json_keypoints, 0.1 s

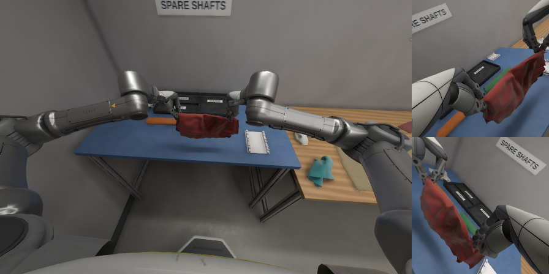R 616 -58 240, 8 3 -100, 93 35 9, 0, tips 17 38 133, 25 50 134, 7 52 136, -11 52 131. L 618 181 228, 3 -20 -98, -95 29 -8, 0, tips 17 -43 135, 26 -53 135, 7 -53 136, -11 -51 131. Base. Head 5 48. Camera 135 8 629, 66 6 -75, 9 -100 0
{"right": {"points": [606.4, -62.1, 359.9, 607.0, -61.5, 239.5, 625.7, -54.5, 241.3], "thumb": [16.6, 38.2, 133.3], "index": [24.8, 49.7, 134.2], "middle": [6.7, 51.5, 135.9], "ring": [-11.1, 51.6, 131.5]}, "left": {"points": [615.3, 204.9, 345.0, 608.8, 183.6, 226.7, 627.9, 177.8, 228.4], "thumb": [17.2, -42.8, 134.6], "index": [26.1, -53.2, 135.5], "middle": [6.6, -53.1, 135.9], "ring": [-11.1, -51.1, 131.2]}, "base": [0.0, 0.0, 0.000], "head": [0.087, 0.838]}

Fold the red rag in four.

{"right": {"points": [605.7, -60.3, 354.0, 606.2, -60.8, 233.6, 625.1, -54.5, 235.3], "thumb": [21.2, 74.9, 114.7], "index": [17.9, 29.7, 122.8], "middle": [5.3, 39.7, 129.0], "ring": [-11.1, 52.3, 131.5]}, "left": {"points": [613.4, 203.3, 349.5, 608.3, 185.8, 230.5, 627.3, 179.8, 232.2], "thumb": [22.6, -83.4, 112.4], "index": [18.1, -29.8, 123.3], "middle": [5.1, -39.1, 127.8], "ring": [-11.1, -51.8, 131.2]}}
